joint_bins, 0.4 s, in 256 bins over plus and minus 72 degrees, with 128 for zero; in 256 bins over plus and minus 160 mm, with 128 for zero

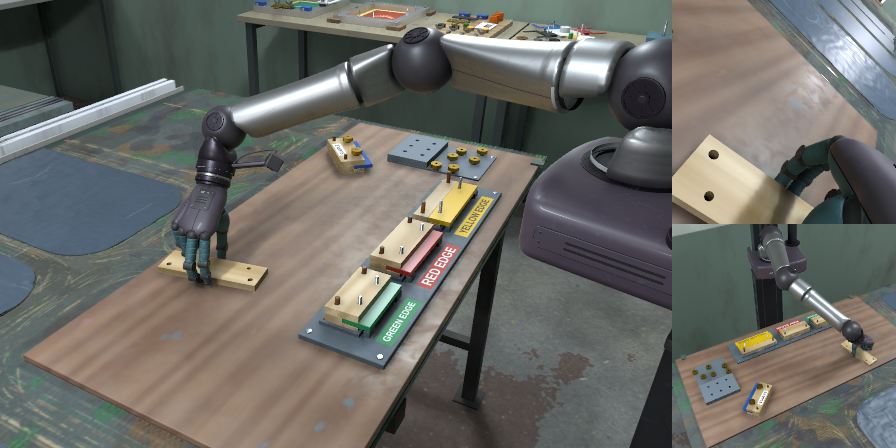R joints 4 95 65 41 -34 66 -93, 620 264 15, 0 0 -100, -38 93 0, 51, tips 15 14 124, 23 80 125, 6 80 125, -10 40 63, -21 40 56. Torso joints 777. Base. Camera -96 808 602, 55 -67 -50, -77 -64 1

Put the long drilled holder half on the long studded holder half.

136 117 132 142 126 130 137 96 128 129 128 128 127 128 128 127 128 128 128 126 128 128 126 128 128 128 128
